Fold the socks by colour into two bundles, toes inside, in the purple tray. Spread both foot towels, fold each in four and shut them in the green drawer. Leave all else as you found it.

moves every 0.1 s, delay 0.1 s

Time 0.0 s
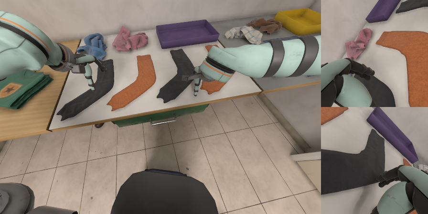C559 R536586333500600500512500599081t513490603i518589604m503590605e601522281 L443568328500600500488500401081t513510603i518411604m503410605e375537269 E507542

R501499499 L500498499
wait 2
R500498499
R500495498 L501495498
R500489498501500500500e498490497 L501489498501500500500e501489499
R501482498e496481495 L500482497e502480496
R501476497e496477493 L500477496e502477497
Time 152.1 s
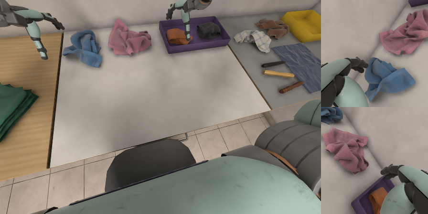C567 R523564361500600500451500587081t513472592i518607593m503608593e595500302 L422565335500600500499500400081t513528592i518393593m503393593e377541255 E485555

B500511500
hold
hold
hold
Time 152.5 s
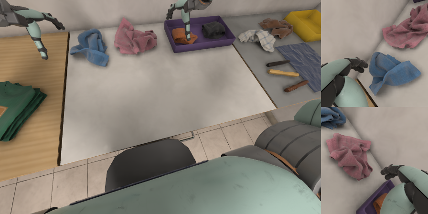C568 R523565361500600500451500587081t513472592i518607593m503608593e596500302 L422565335500600500499500400081t513528592i518393593m503393593e378541255 E485555

hold
hold
E507496
E527483
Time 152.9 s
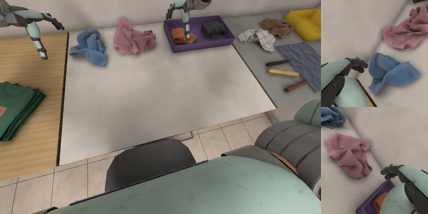C568 R523565361500600500452500587081t513472592i518607593m503608593e595500302 L421565335500600500499500400081t513528592i518393593m503393593e377541255 E485555

E549467
E560460
E548468
hold
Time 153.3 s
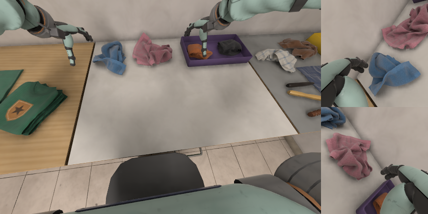C561 R546566352500600500469500595081t513472592i518607593m503608593e606502280 L441566346500600500480500402081t513528592i518393593m503393593e383543276 E496548

hold
hold
hold
hold
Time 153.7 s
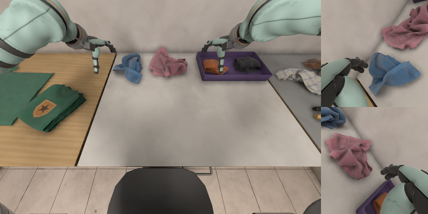C558 R554567348500600500475500597081t513472592i518607593m503608593e609502273 L449567349500600500474500403081t513528592i518393593m503393593e386543282 E500545

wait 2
Rt500501500i500498501
Rt500505504i500494505m500496503
Rt500510508i500488509m500490508
Rt500515510i500485510m500489509
Rt502513507i500487507m500486509
Rt500509504
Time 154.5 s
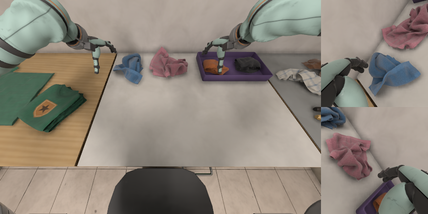C558 R554567348500600500475500597081t513483601i518595602m503599601e609502273 L449567349500600500474500403081t513528592i518393593m503393593e386543282 E500545

Rm500493503
hold
hold
Lt500499500i500501501
Lt500495504i500506505m500503503
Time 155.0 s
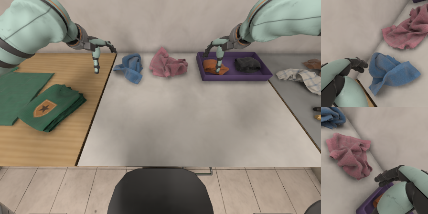C558 R554567348500600500475500597081t513489603i518590604m503590605e609502273 L449567349500600500474500403081t513528592i518393593m503393593e386543282 E500545

Lt502490508i500512509m500509508
Lt501485510i500513509m500513510
Lt500486508i500513507m500512508
Lt500491504m500510505
